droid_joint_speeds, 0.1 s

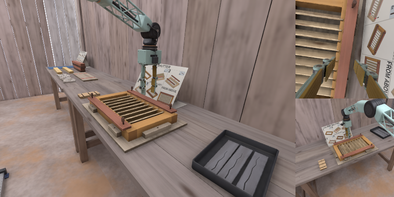R joints -7 67 46 0 67 -83, 1085 133 118, -1 0 -100, 100 0 -1, 64. Torso joints 195. Camera 526 -575 388, 58 74 -34, 79 -61 3

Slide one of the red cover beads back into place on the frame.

[0.00, -0.02, 0.03, 0.00, -0.02, 0.00, 0.63, 0.000]
